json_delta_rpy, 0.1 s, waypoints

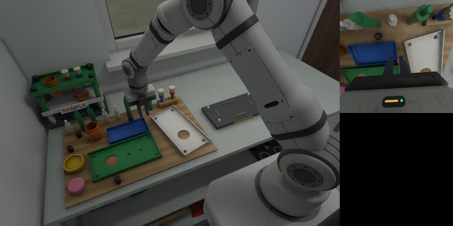R 555 265 89, 0 -1 -100, 0 -100 1, 16. Base. Camera -70 375 674, 68 -25 -69, -38 -92 -5

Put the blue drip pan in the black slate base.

{"arm": {"position": {"x": -0.3, "y": -0.9, "z": -19.2}, "rotation": {"roll": 0.4, "pitch": -0.1, "yaw": 0.1}}, "base": {"forward": -0.1, "left": 0.0, "turn_left": 0.0}}
